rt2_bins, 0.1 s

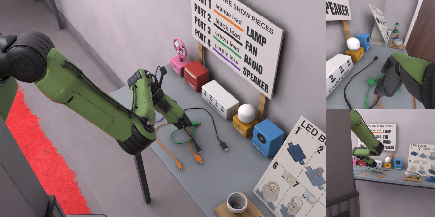R 262 -526 49, 22 -43 -88, -85 -52 4, 14, tips 17 26 106, 17 68 108, 6 43 74, -10 41 66. Base. Camera -656 -556 1127, 67 8 -74, 3 -100 -8

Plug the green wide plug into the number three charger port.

0 131 122 118 131 128 125 216 128 128 128 128 128 128 128 128 128 128 128 128 128 128 128
